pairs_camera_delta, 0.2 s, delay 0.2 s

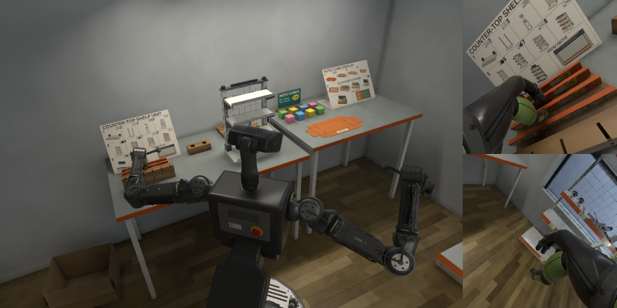R 718 175 1236, 14 81 57, 77 -45 45, 42, tips 15 18 124, 24 75 125, 6 75 125, -10 40 66, -21 39 59. L -501 76 1811, 1 74 67, 42 60 -68, 16, tips 15 -31 124, 24 -62 125, 7 -62 125, -10 -40 66, -22 -39 60. Base. Camera 1798, -7 -84 -53

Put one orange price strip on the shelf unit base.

R: position x=+0 y=+0 z=+0 thumb thumb_x=+0 thumb_y=-1 thumb_z=+0 middle middle_x=+0 middle_y=+1 middle_z=+0 ring ring_x=+0 ring_y=+0 ring_z=+0 little little_x=+0 little_y=+0 little_z=+0 | L: position x=+3 y=-1 z=+0 grip=-1 thumb thumb_x=+0 thumb_y=+0 thumb_z=+0 index index_x=+0 index_y=+0 index_z=+0 middle middle_x=+0 middle_y=+0 middle_z=+1 ring ring_x=+0 ring_y=+0 ring_z=+1 little little_x=+0 little_y=+0 little_z=+0 | base forward=+0 left=+0 turn_left=+0.0
